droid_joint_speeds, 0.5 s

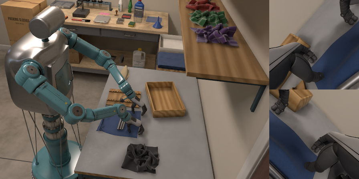R joints 57 14 -74 60 25 -52 54, 602 -91 817, 0 0 -100, 100 7 0, 44, tips 15 17 124, 21 76 125, 4 76 125. L joints 63 15 -85 60 30 -49 62, 602 93 817, 0 0 -100, -100 6 0, 44, tips 15 -17 124, 21 -77 125, 4 -76 125. Torso joints 366. Base. Camera 673 -1177 1960, -7 80 -59, 99 13 6

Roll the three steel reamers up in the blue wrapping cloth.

[0.00, -0.01, 0.00, -0.03, 0.00, 0.02, -0.01, 0.54, 0.000, 0.000, 0.000, 0.000, 0.000, 0.000, 0.000, 0.000, 0.000, 0.02, -0.01, -0.06, -0.02, 0.03, 0.03, 0.03, 0.54, 0.000, 0.000, 0.000, 0.000, 0.000, 0.000, 0.000, 0.000, 0.000, -0.001, 0.000, 0.000, 0.000]
